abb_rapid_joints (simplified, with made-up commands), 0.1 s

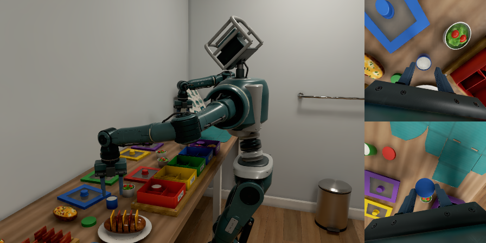R joints 115 68 -118 109 -82 83 -85, 420 -336 147, 0 1 -100, -84 -55 -1, 47. L joints 75 82 -87 90 -92 79 -51, 407 509 55, 0 0 -100, -86 -51 0, 49. Torso joints 451. Base. Camera -168 1383 553, 32 -92 -23, -95 -32 -1
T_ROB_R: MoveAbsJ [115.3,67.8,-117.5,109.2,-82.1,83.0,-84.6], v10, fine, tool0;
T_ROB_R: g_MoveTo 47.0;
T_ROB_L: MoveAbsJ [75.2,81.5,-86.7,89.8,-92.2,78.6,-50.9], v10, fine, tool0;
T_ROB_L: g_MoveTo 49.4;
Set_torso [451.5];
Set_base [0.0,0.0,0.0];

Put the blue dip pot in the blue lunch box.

T_ROB_R: g_MoveTo 37.6;
T_ROB_L: MoveAbsJ [74.2,80.1,-87.2,87.9,-92.3,77.1,-51.5], v80, fine, tool0;
Set_base [-0.1,-0.1,0.0];
